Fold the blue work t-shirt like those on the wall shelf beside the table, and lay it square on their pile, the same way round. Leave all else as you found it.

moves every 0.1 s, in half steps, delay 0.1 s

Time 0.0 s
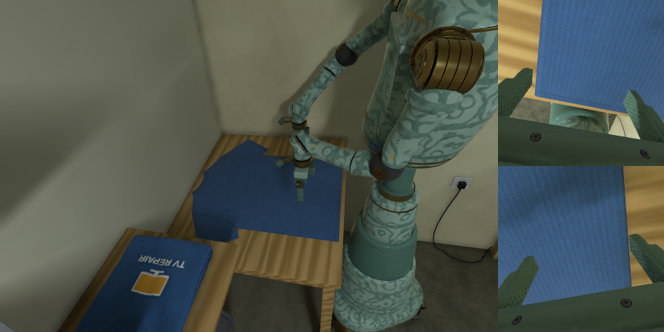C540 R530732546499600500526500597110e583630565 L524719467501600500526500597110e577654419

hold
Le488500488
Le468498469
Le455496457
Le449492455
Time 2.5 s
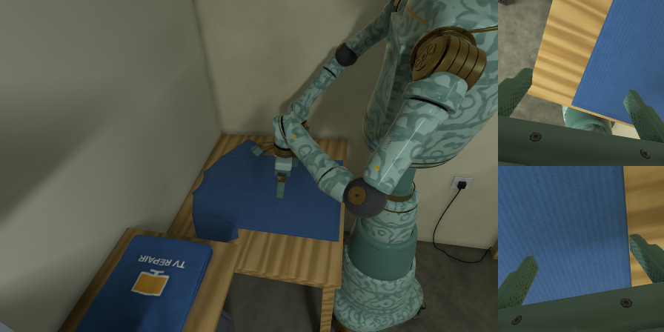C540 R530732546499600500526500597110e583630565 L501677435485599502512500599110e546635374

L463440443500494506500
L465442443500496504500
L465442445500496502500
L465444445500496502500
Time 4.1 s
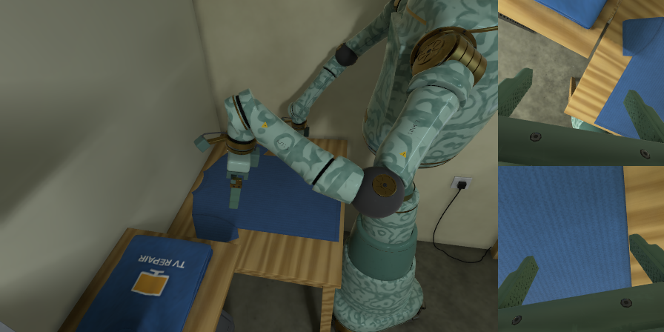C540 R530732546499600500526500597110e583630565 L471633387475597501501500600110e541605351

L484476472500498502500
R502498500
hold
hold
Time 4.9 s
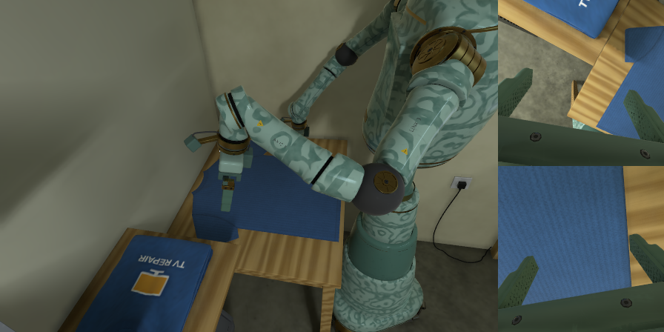C540 R530731546500600500526500597110e583630565 L469630384474597500500500600110e541604350

R497442464500500496497 L501510538500504504500
R497442462498500496493 L499510538500504504496
R497440458 L497512540500506506500e492522520
R499440456498500496496 L495512542500506506497e492524522
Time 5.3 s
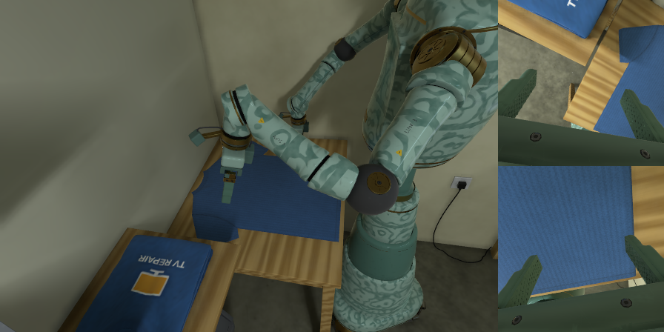C540 R529718537501600499526500597100e582625570 L468633393471596501504500600101e539608354

R499438452 L495512542500504506500e490522524
R499438452500500496496 L495512542500504506497
R501438450500500496500 L493514544502506504500
R501438446498500496496 L491512544502506504496
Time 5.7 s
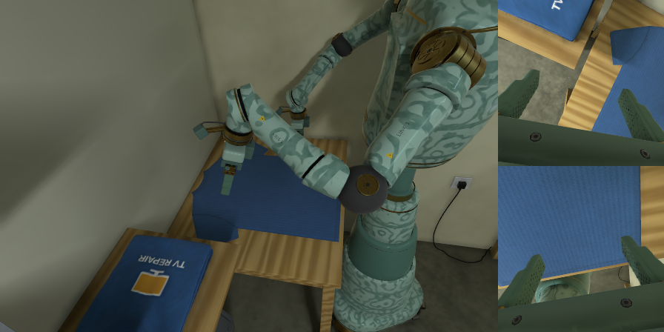C540 R528706528503600499526500597092e579622571 L467635400467594502507500600095e538611357

R501438444498500496500 L489512542500506506500
R503440442498500496495 L489512542500506506496
R503440440498500496500 L487512544500506506500
R503444440498500496496 L487512542500506506497
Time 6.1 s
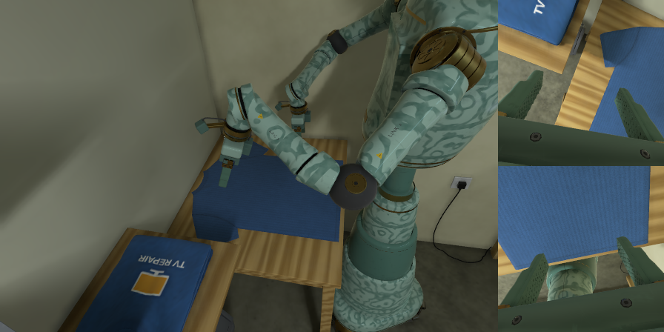C540 R529693516506600498526500597083e574618569 L465638410464593504511500599087e535614363

R505446440500500496500 L485512542502506508500
R505446438500500496497 L485512542502506508496
R505446436498500496500 L483510540500506506500
R507448434498500496497 L481510538500506506496
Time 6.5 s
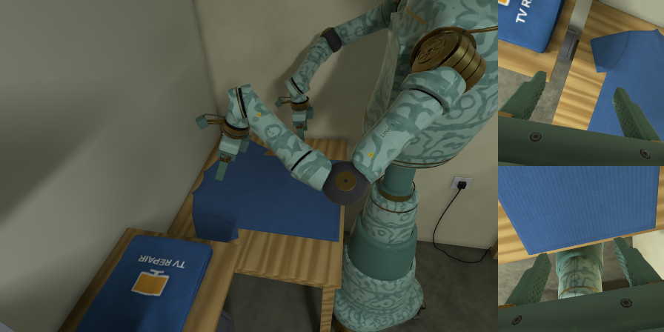C540 R530681503508600498526500597076e566614564 L462641418460591506516500599080e533618369

R509452434498500496500 L481512538502506506500
R511452430498500496496 L481512538502504506496
R511454430500500496500 L479510536502504506500
R513456430500500496497 L475508536502504506496
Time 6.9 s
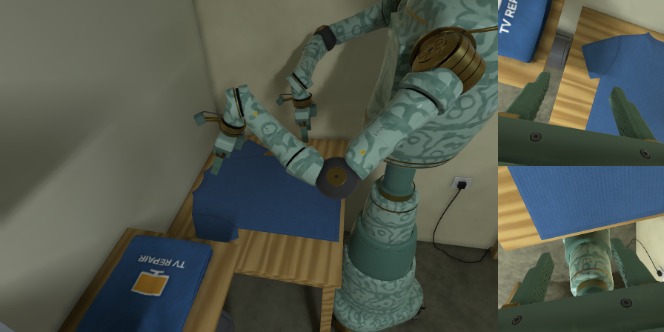C540 R532671489511599497526500597069e558609557 L457644427457590508519500598072e531620376

R515456430498500496500 L473508536502504506500
R517458430498500496497 L473508536500504506497
R517460430 L473510534500504506500
R517462430498500498497 L471508532502504506496
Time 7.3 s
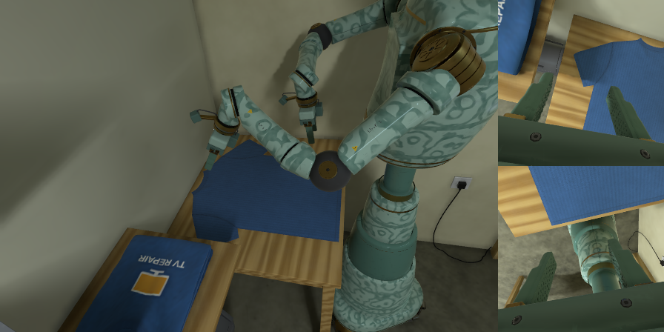C540 R535662474513599497526499597063e551603546 L451646434454588510522500598065e528621383

R519466432498500498500 L472508530
R519468434498500496500 L472506528502502504497
R519470434 L472506528502504506500
R517472436498500498495e491488444 L472506526500504506497
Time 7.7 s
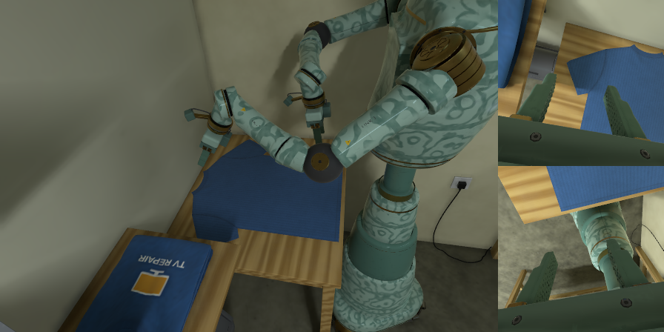C540 R538655460515599496526500597060e547598534 L445648440451587512524500597058e526620390

R519474438498500498500e493488444 L472506524500502506500
R517478444e497492452 L476504522502502504500
R511486466 L486502514
hold
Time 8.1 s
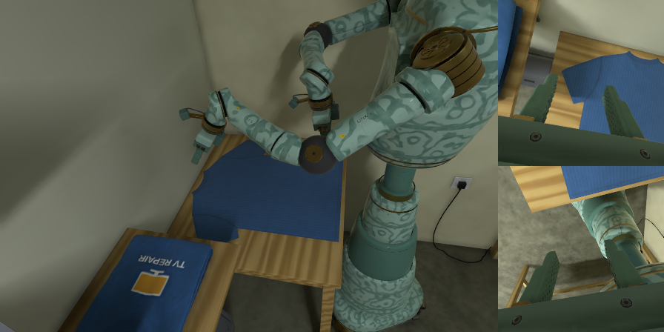C540 R542650448517599496526500597055e545595523 L439649445449585514526500597055e524618395

L500500500500500502500
hold
R502500500
L502498500
